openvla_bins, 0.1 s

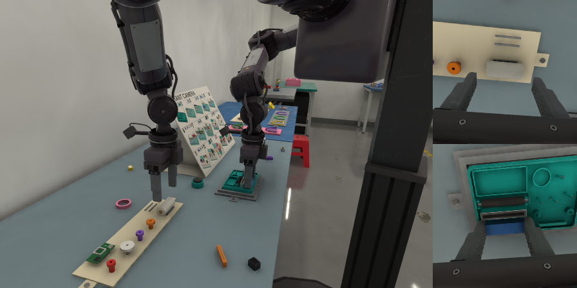R 101 110 817, -2 95 31, 30 -28 91, 49. L -130 115 685, -3 95 31, 29 -29 91, 73. Base. Camera 391, 3 -95 -31

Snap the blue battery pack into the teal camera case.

128 128 128 129 128 128 90 128 128 128 128 128 128 169 128 128 128
